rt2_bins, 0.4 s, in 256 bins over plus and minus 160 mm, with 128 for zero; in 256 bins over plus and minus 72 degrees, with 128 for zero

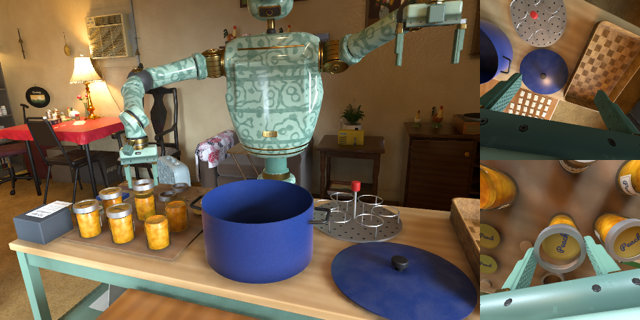R 501 -367 917, 0 0 -100, 41 -91 0, 70. L 522 435 1263, 0 0 -100, 0 100 0, 110. Base. Camera 1428 199 1282, -93 -24 -28, -23 97 -5

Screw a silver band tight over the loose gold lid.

0 130 127 127 127 131 127 120 128 128 128 128 128 128 0 128 128 128
